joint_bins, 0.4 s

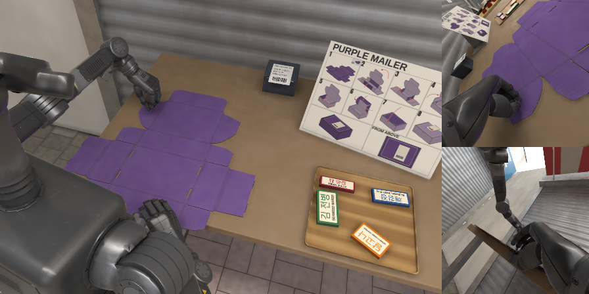R joints -17 28 -30 114 -38 34 47, 269 8 784, 45 79 -40, 15 38 91, 15, tips 15 34 123, 21 64 124, 4 66 124, -12 66 122, -28 68 110. L joints 72 23 -40 36 79 -86 -79, 628 245 807, -1 5 -100, -16 99 5, 0, tips 15 -44 123, 22 -54 126, 4 -49 125, -12 -51 122, -27 -53 110. Torso joints 238. Base. Camera -127 -415 1651, 61 30 -74, 45 -89 1

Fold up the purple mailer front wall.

128 128 128 128 128 128 128 0 131 149 117 127 115 123 128 122 125 128 124 128 128 124 128 128 128 128 128 128 128 128 0 128 128 128 128 129 129 128 128 128 128 128 128 128 128 128 128 128 128 128
